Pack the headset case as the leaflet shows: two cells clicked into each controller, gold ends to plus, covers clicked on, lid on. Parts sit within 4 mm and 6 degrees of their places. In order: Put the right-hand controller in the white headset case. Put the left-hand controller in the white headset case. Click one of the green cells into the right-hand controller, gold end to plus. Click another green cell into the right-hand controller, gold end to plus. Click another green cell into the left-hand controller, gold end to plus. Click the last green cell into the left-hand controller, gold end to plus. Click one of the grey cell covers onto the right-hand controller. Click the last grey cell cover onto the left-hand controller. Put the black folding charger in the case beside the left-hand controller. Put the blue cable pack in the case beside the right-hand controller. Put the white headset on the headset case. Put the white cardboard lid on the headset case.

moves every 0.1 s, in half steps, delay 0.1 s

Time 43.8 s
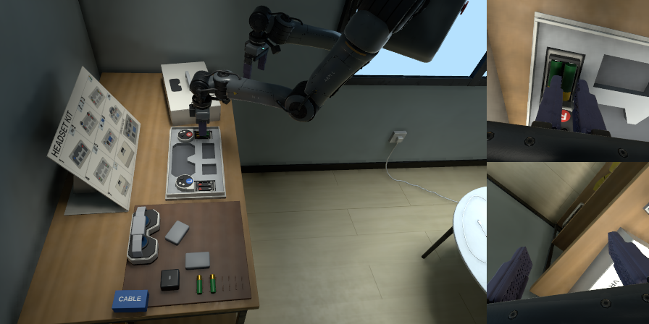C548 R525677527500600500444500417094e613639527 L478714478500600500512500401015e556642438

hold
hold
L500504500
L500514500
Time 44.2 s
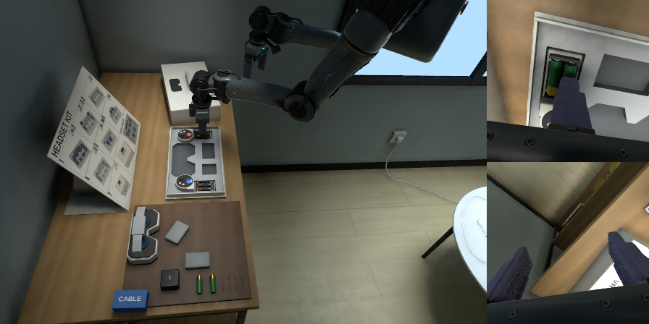C548 R525677527500600500444500417094e613639527 L478715478500600500512500401000e556642438

L500520500
L501520501
L501520499
hold
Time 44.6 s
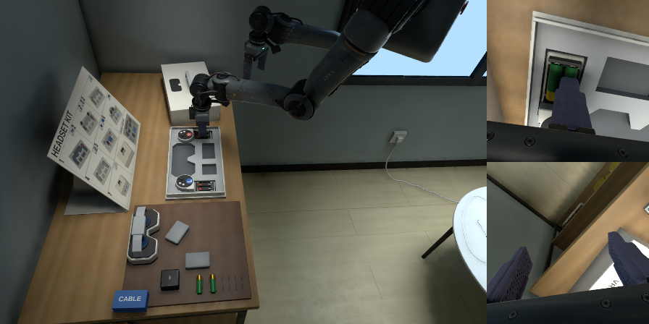C548 R525677527500600500444500417094e613639527 L478717478500600500512500401000e555641439

hold
hold
L501496499
L502478493500502500500
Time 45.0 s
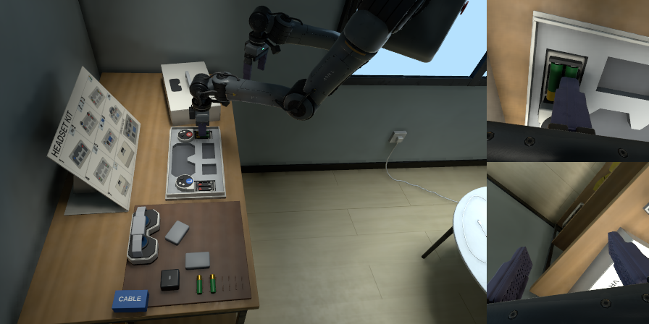C548 R525677527500600500444500417094e613639527 L478717478500600500512500401000e555641439

L502462469500510500500
L504462435500520500500
L507474400500532500500
L509486374500540500526
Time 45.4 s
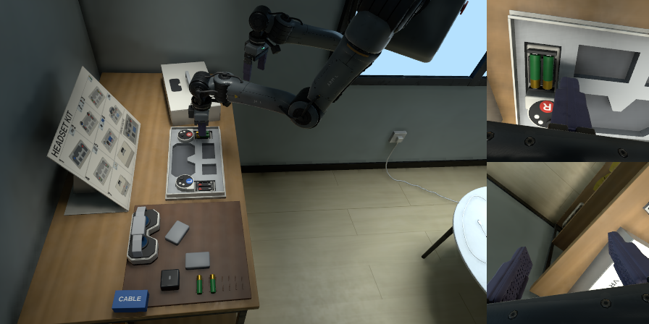C548 R525677527500600500444500417094e613639527 L479709465500600500497500400000e561645429

L510494363500542500500
L510498363500542500500
L508500364500544500500
L508502364500544500500
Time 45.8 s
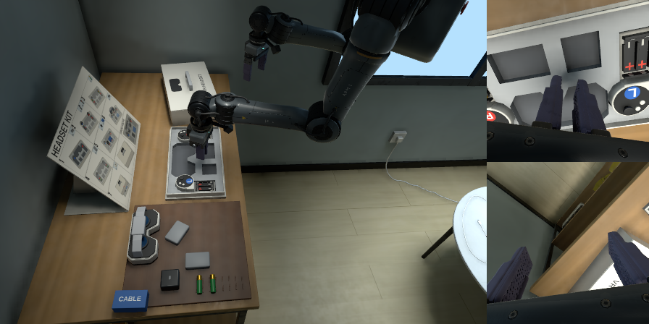C548 R525677527500600500444500417094e613639527 L481709434500600500464500407026e570647421

L508502364499542499500
L509500366499542499500
L509500366500542500500
L509500366500542500500
